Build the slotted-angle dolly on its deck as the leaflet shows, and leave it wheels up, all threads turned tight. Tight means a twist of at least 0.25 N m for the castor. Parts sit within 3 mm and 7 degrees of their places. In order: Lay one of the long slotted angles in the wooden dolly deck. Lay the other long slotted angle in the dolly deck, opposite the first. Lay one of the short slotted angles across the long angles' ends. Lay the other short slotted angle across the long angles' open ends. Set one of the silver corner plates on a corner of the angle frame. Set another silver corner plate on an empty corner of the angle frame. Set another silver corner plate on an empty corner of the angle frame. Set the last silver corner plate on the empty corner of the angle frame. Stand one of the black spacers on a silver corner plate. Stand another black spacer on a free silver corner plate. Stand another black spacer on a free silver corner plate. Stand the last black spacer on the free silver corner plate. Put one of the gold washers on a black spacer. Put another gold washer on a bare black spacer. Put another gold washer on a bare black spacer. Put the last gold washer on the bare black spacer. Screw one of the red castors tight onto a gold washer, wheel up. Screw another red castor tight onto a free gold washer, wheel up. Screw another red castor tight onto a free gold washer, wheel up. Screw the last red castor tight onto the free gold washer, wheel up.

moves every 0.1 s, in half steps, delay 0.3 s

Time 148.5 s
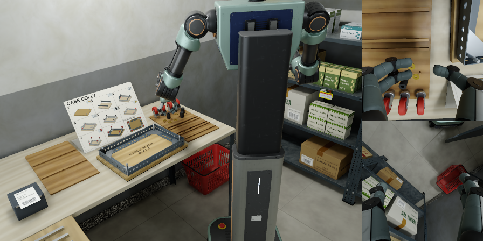C527 R648667683500600500400500500126t500425646i512574647m488574647e646628606 L472699662500600501415500447033t500525630i512476630m488476630e478628582

B502507495
B507521485
B513537473
B517548465
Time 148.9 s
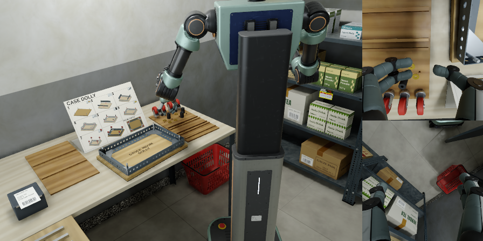C527 R648667683500600500400500501126t500425646i512574647m488574647e646628606 L471699662500600501415501447033t500525630i512476630m488476630e478628583

B519553462
B518551463
B515544468
B510530477
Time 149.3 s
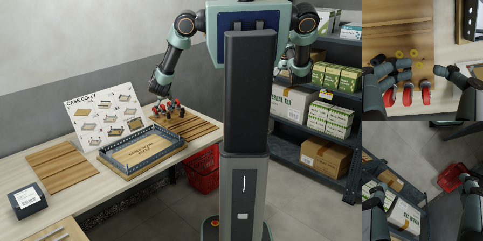C527 R641667682500600500400500510126t500425646i512574647m488574647e632628606 L463699678500600501411501455033t500525630i512476630m488476630e462628599

B505514488
hold
hold
hold
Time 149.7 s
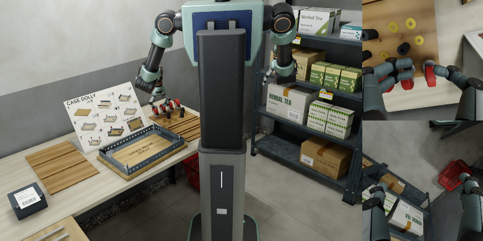C527 R635667683501600499401501517126t500425646i512574647m488574647e623628606 L458700691501600501408501462033t500525630i512476630m488476630e452628610

hold
hold
hold
hold
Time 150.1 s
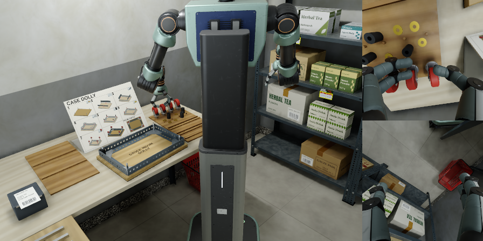C527 R638667681500600500401500517126t500425646i512574647m488574647e622628606 L460698689500600501408500462033t500525630i512476630m488476630e452628611

hold
hold
hold
L532504517500504500500
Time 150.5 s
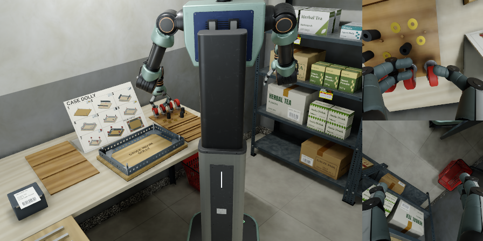C527 R636667682500600500401500517126t500425646i512574647m488574647e622628606 L459699690500600501408501462033t500525630i512476630m488476630e452628611

L564512537500508500500
L595516554500512500500
L609518559498516500500
L611518561500516502500
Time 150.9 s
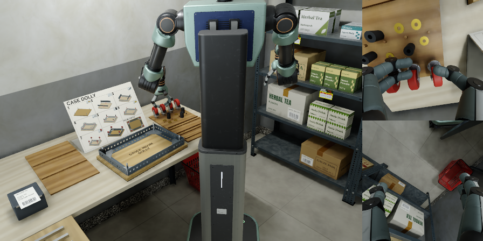C527 R637667682500600500401500517126t500425646i512574647m488574647e622628606 L463700692501600501407501464033t500525630i512476630m488476630e454628612

L597516553500514502500
L570520538500510500500
L536522520
L513514506
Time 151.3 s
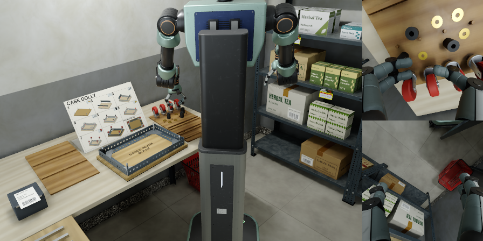C527 R637668682500600500401500517126t500425646i512574647m488574647e622628606 L485704705500600500404500473033t500525630i512476630m488476630e475630625

L502504500
L500498498
R500498498
L500500498
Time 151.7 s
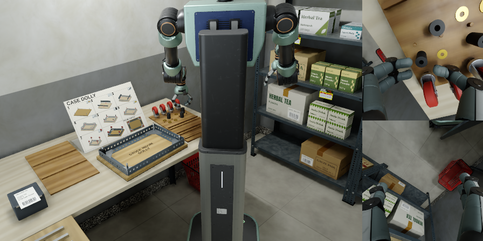C527 R637667682500600500401500517126t500425646i512574647m488574647e622628606 L492708709500600500403500477033t500525630i512476630m488476630e484627633

L500516498
L499532496
L499536496
L500528498
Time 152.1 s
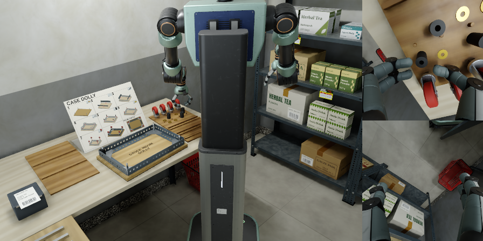C527 R637667682500600500401500517126t500425646i512574647m488574647e622628606 L492708709500600500403500476033t500525630i512476630m488476630e484627633

L500514498502502500500
hold
hold
L500498498
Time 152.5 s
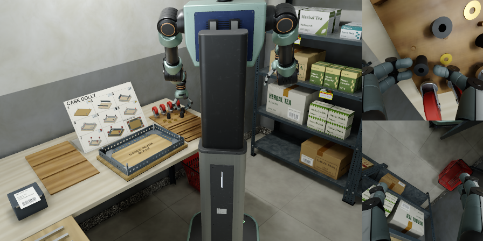C527 R637667682500600500401500517126t500425646i512574647m488574647e622628606 L492715709500600500403500477033t500525630i512476630m488476630e485626636

hold
hold
Lt500495500i500504500m500504500
Lt500487500i500512500m500512500
hold
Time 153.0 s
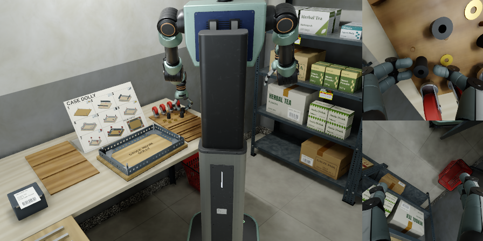C527 R637667682500600500401500517126t500425646i512574647m488574647e622628606 L492716709500600500403500477033t500525630i512476630m488476630e485626636

Lt500499500i500502500m500502500
Lt500502498i500499499m500499499
Lt500500497i500500498m500500498
L500494498
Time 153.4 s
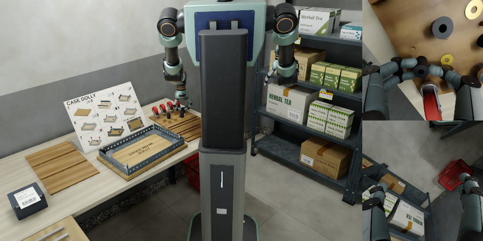C527 R637667682500600500401500517126t500425646i512574647m488574647e622628606 L492715709500600500403500477017t500517631i512484631m488483631e485626636

L500474498t500497499i500503499m500503499
L499454494
L498444476
L495446452
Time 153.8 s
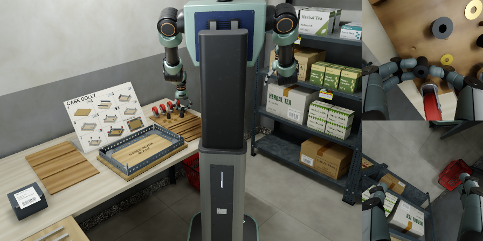C527 R637667682500600500401500517126t500425646i512574647m488574647e622628606 L492714709500600500403500477018t500518628i512483630m488483630e484626635

L493462418t500497499m500503499
L491478388
L491486374
L491486372i500503499
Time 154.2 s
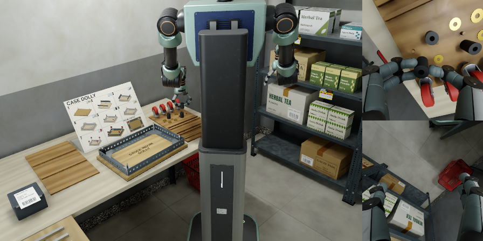C527 R637667682500600500401500517126t500425646i512574647m488574647e622628606 L492704703500600501403500477017t500517629i512484630m488483630e482630626

L491488372
L491488374
L491488372
L491488372
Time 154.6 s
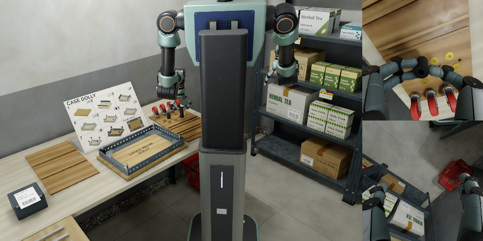C527 R637667682500600500401500517126t500425646i512574647m488574647e622628606 L490701677500600501403500477016t500517629i512484630m488484630e477636601

L491488374
L491486372
L491486374t500498500i500502500m500502500
L493488371
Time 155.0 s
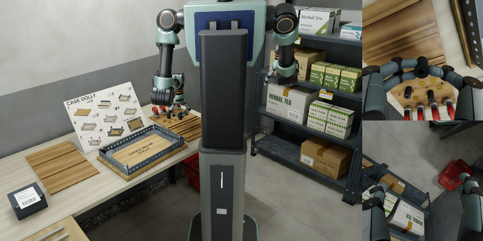C527 R637667682500600500401500517126t500425646i512574647m488574647e622628606 L488698646500600501403500477016t500517629i512484630m488484630e471630569

L492488379
L493490394t500498499
L494498424
L497506452
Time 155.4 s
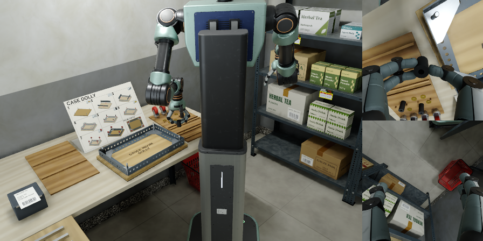C527 R637667682500600500401500517126t500425646i512574647m488574647e622627606 L486696620500600501403500477017t500517629i512484631m488484631e470616545

L498506476
L499502492
hold
hold
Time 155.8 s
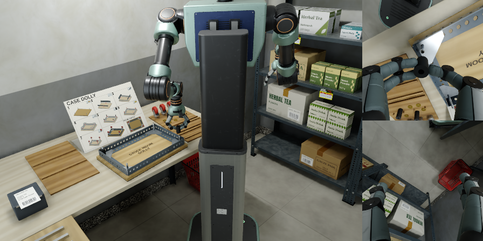C527 R637667682500600500401500517126t500425646i512574647m488574647e622627606 L486696609500600501403500477016t500517629i512484631m488484631e470609537

hold
hold
hold
L498500498
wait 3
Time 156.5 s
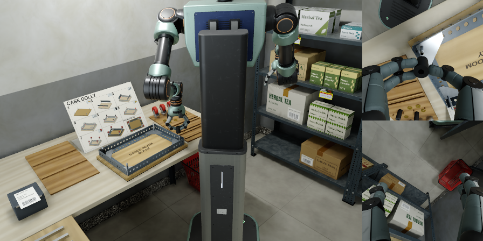C527 R637667682500600500401500517126t500425646i512574647m488574647e622627606 L486696609500600500403500477016t500517629i512484631m488484631e471608536

L502502491500498498500
L505502483501498496500
L505502481501500494500
L503502485
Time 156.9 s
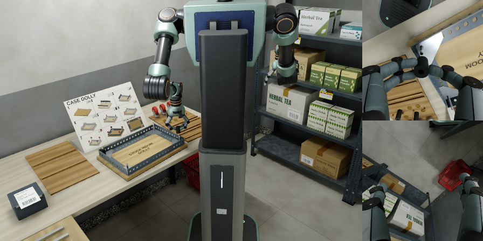C527 R637667682500600500401500517126t500425646i512574647m488574647e622627606 L485696609500600500403500477016t500517629i512484631m488484631e470608537

L501504492500500498500
L499504496
hold
hold
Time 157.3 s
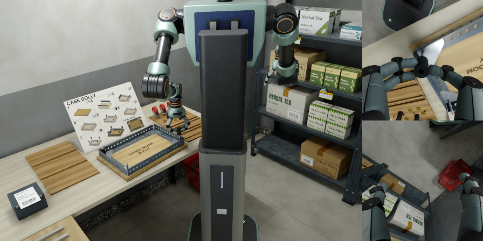C527 R637667682500600500401500517126t500425646i512574647m488574647e622627606 L487697606503600501403503477016t500517629i512484631m488484631e469606535

hold
L500500498
L500502498
L500506498
L500508498
L500508500
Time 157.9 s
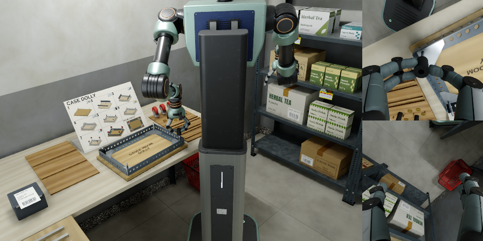C527 R637667682500600500401500517126t500425646i512574647m488574647e622627606 L487698606504600500403504477016t500517629i512484631m488484631e469606535

L500508500
L500510498
L500510498
L500510498
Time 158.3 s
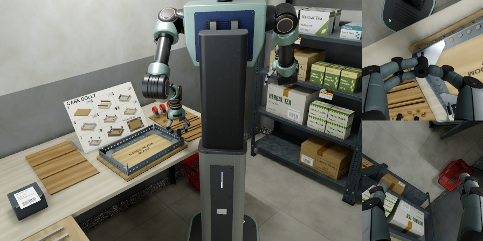C527 R637667682500600500401500517126t500425646i512574647m488574647e622627606 L487699606504600500403504477016t500517629i512484631m488484631e470607535

L500508498
L500508498
L500510498
L500510498
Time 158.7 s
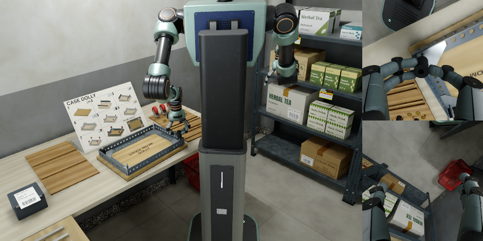C527 R637667682500600500401500517126t500425646i512574647m488574647e622627606 L487702606504600500403504477016t500517629i512484631m488484631e470608536

L500508498
L500508498
L500510498
L500510498
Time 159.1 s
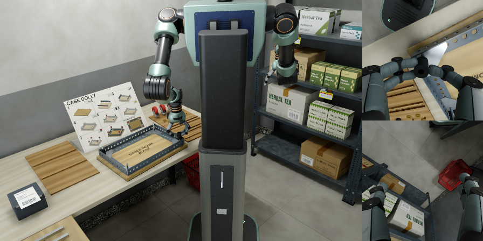C527 R637667682500600500401500517126t500425646i512574647m488574647e622627606 L487704606504600500403504477016t500517629i512484631m488484631e471608537

L500510498
L500508498
hold
hold
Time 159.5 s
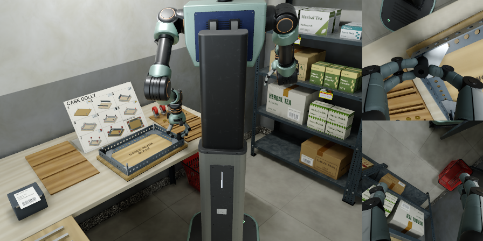C527 R637667682500600500401500517126t500425646i512574647m488574647e622627606 L487706606504600500403504477016t500517629i512484631m488484631e471609537

hold
Lt500499499i500501499m500501499
Lt500499500i500501500m500501500
Lt500502500i500498500m500498500
Lt500503500i500497500m500497500
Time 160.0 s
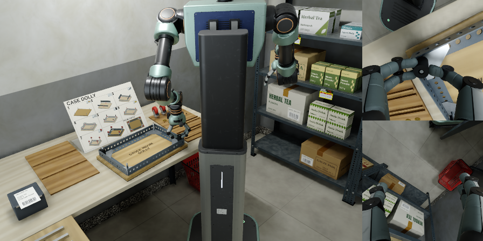C527 R637667682500600500401500517126t500425646i512574647m488574647e622627606 L487707606504600500403504477016t500517629i512484631m488484631e471609538

Lt500505500i500495500m500495500
Lt500507500i500493500m500493500
Li500494500
hold
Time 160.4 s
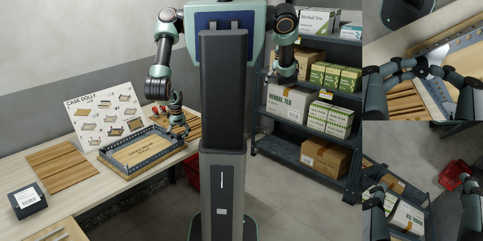C527 R637667682500600500401500517126t500425646i512574647m488574647e622627606 L487707606504600500403504477020t500519629i512482631m488482631e471609538

hold
hold
hold
hold
L499484504
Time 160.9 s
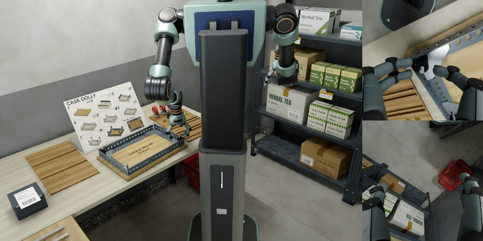C527 R637667682500600500401500517126t500425646i512574647m488574647e622627606 L487707606504600500403504477033t500526629i512476631m488475631e471609537

L499460514
L500456543500498500500
L503480585500496500500
L506500619500494502500
L506506633498494502500
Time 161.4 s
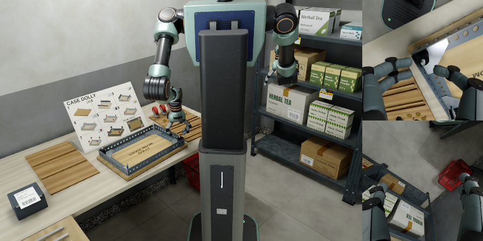C527 R637667682500600500401500517126t500425646i512574647m488574647e622627606 L487701610504600501403504476033t500526629i512476631m488475631e469610539

L506506633498494502500
L504506633500494502500
L503506628500494502500
L505506629500494502500
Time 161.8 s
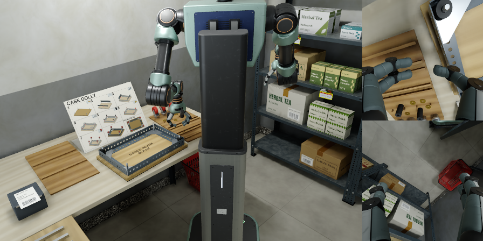C527 R637667682500600500401500517126t500425646i512574647m488574647e622627606 L488702637502600500404502472033t500526629i512476631m488475631e470626560

L505506629500494500500
L506504631502494500500
L505504629502496502500
L506504621500496502500
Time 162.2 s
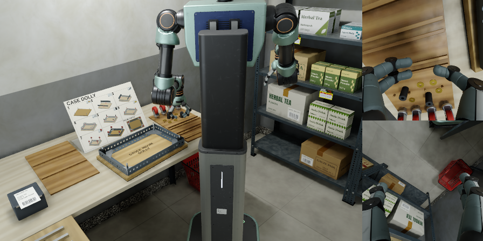C527 R637667682500600500401500517126t500425646i512574647m488574647e622628606 L489704664501600500405501468033t500526629i512476631m488475631e473635586

L505508593500496502500
L503514558
L500516524
hold
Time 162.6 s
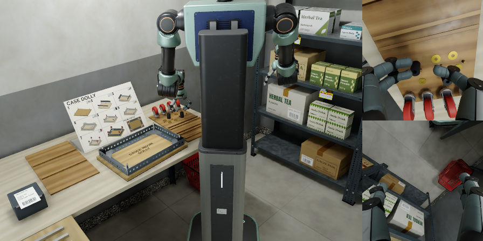C527 R637667682500600500401500517126t500425646i512574647m488574647e622628606 L490705687500600500406500465033t500526629i512476631m488475631e477635606

hold
L500498498
hold
L500510500500498500500
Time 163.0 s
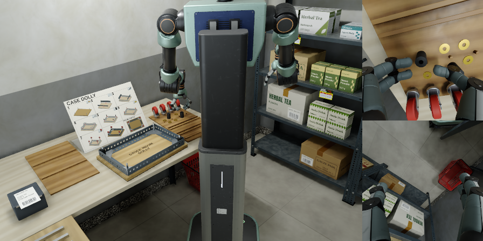C527 R637667682500600500401500517126t500425646i512574647m488574647e622628606 L490707693500600500407500464033t500526629i512476631m488475631e479634615

L500528498
L500536498
L500532498
L500522498
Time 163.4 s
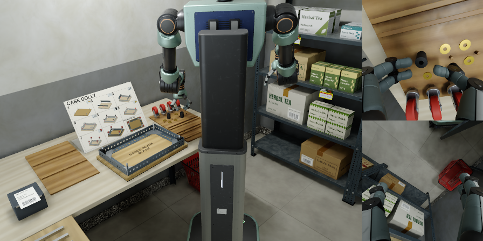C527 R637667682500600500401500517126t500425646i512574647m488574647e622628606 L490709693500600500407500464033t500526629i512476631m488475631e479634615

L500510498
hold
hold
Lt500495500i500504500m500504500
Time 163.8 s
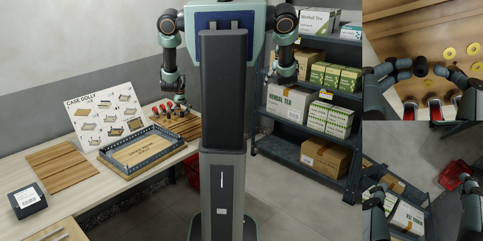C527 R637667682500600500401500517126t500425646i512574647m488574647e622628606 L490716693500600500407500464033t500526629i512476631m488475631e481633617

Lt500487500i500512500m500512500
Li500512500m500512500
Lt500493500i500507500m500508500
Lt500503499i500500499m500500499
Lt500501498i500501498m500500498
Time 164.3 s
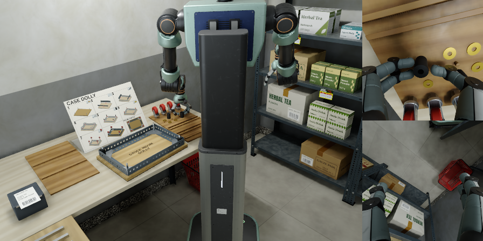C527 R637667682500600500401500517126t500425646i512574647m488574647e622628606 L490716693500600500407500464021t500519629i512481631m488481631e481633617

L497496496
L492482489500502500500t500496499i500503499m500502499
L480466479500504500500
L458462457502508500500t500497499
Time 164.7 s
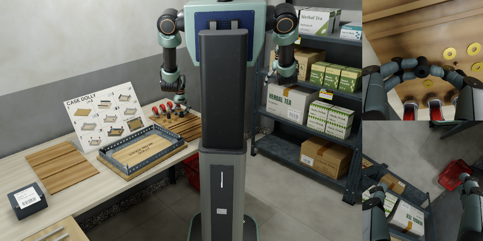C527 R637667682500600500401500517126t500425646i512574647m488574647e622628606 L490716693500600500407500464017t500518629i512484630m488484630e481633617

L439466436500510500500t500497499i500503499m500503499
L427468422500512500500
L423468423500512500500i500504498
L422468421500514500500
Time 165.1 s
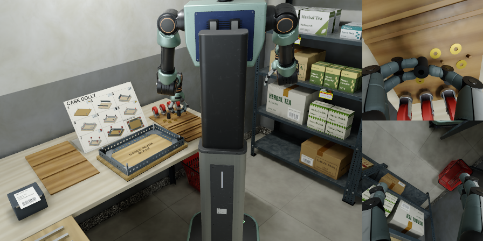C527 R637668682500600500401500517126t500425646i512574647m488574647e622628606 L484710687500600500405500467015t500517629i512484631m488484630e476634611

L422468421500514500500
L422468421500514500500
L425468422498514500500
L429470426498512500500
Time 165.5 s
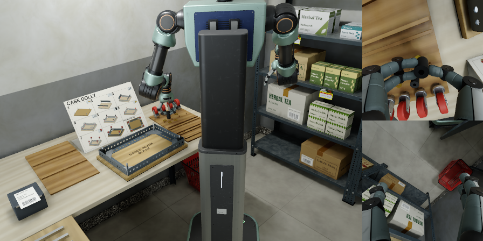C527 R637667682500600500401500517126t500425646i512574647m488574647e622628606 L466702668500600501402500478015t500516629i512485631m488484630e451628591

L442476438500510500500
L459486455500508498500
L477496474
L490500488498502500500
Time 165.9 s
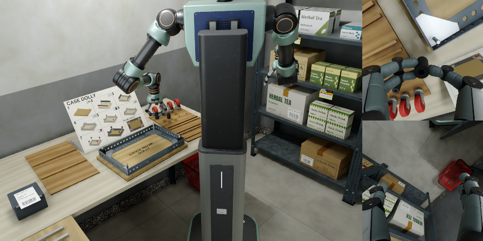C527 R637667682500600500401500517126t500425646i512574647m488574647e622628606 L453697655499600500401500486015t500516629i512485631m488484630e432615584

L497500494
hold
hold
L502500487500500498500
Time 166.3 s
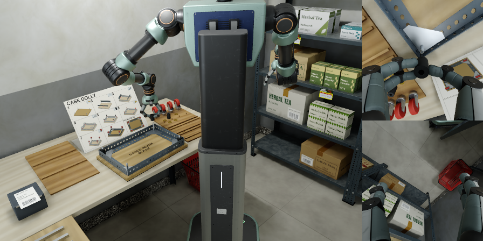C527 R637667682500600500401500517126t500425646i512574647m488574647e622628606 L448696650500600500401500489015t500516629i512485631m488484630e422604582

L504502477499500496500
L504502475499500496500
L503502481
L502502489500500498500
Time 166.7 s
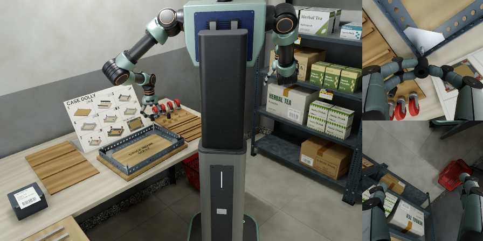C527 R637667682500600500401500517126t500425646i512574647m488574647e622628606 L448696648501600499401501489015t500516629i512485631m488484630e422604582

L501504496
hold
hold
hold
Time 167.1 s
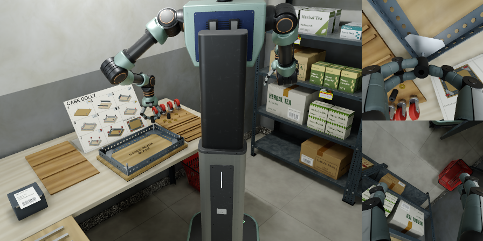C527 R637667682500600500401500517126t500425646i512574647m488574647e622628606 L449697645503600499401503489015t500516629i512485631m488484630e421602581

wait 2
L500500498
L500504498
L502508498
L502508498
L502508498
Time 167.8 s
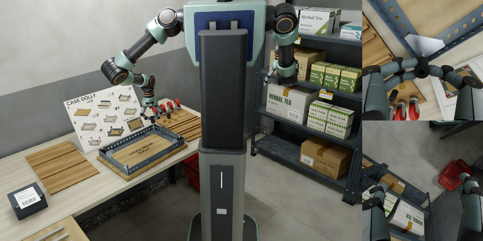C527 R637667682500600500401500517126t500425646i512574647m488574647e622628606 L449698646503600499401503489015t500516629i512485631m488484630e422603580

L502508498
L502508498
L500508498
L500510498t500498499
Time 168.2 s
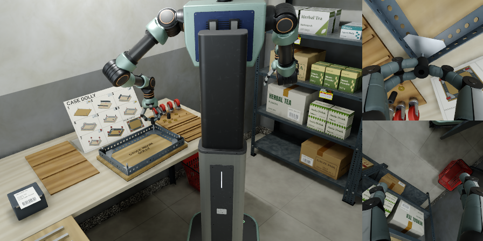C527 R637667682500600500401500517126t500425646i512574647m488574647e622628606 L449700645503600499401503489015t500516629i512485631m488484630e423604580

L500510498t500499500i500503499m500502500
L502508498
L502508498
L502508498
